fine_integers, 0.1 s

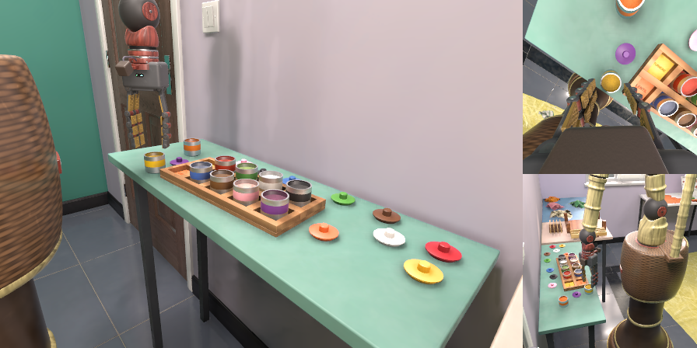R 403 98 84, 0 -1 -100, 72 -69 0, 58. Camera 184 -646 275, 56 75 -35, 81 -59 4
40270,9768,8408,28846,12318,-50,5820

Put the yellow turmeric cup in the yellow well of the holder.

40223,9795,8461,28878,12347,-23,5820
